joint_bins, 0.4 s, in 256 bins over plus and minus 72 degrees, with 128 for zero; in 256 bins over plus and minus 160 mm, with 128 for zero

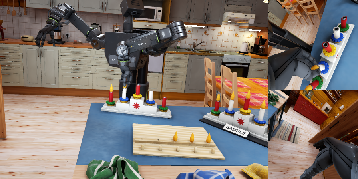R joints -14 128 26 114 101 -54 45, 494 -282 336, 0 0 -100, 100 0 0, 81, tips 13 -10 103, 18 89 104, 3 90 105, -11 90 102, -24 88 86. L joints 121 42 -125 123 117 -74 -119, 380 165 155, 37 -3 -93, 92 -9 37, 12, tips 18 -27 104, 19 -52 104, 5 -52 104, -9 -36 47, -18 -35 43. Torso joints 709. Base. Camera 1519 724 480, -88 -39 -26, -42 91 7

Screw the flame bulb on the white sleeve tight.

128 128 128 128 128 128 128 255 128 128 128 128 128 128 128 128 128 128 128 128 128 128 128 128 128 128 128 128 128 128 57 131 134 128 128 125 129 128 123 129 128 128 128 128 128 128 128 128 128 128
